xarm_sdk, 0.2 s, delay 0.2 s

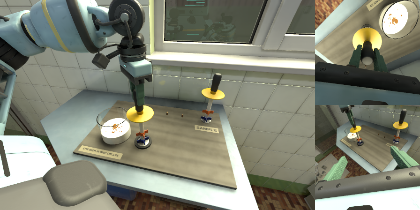R 433 -57 288, 22 89 -39, 98 -21 5, 110. L 433 327 216, 1 -1 -100, 32 95 0, 29. Base. Camera 214 57 433, 62 54 -57, 66 -75 0
right.set_servo_cartesian([433.0, -57.3, 288.4, 173.3, -66.6, 83.7])
right.set_gripper_position(850)
left.set_servo_cartesian([433.3, 327.4, 216.2, -179.9, 0.8, 161.5])
left.set_gripper_position(222)
base.move(0.0, 0.0, 0.0)

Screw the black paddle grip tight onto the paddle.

right.set_servo_cartesian([433.7, -56.8, 288.2, 173.4, -66.6, 83.6])
left.set_servo_cartesian([434.2, 327.9, 216.2, -179.9, 0.7, 161.3])
left.set_gripper_position(177)
base.move(0.0, -0.2, 0.0)
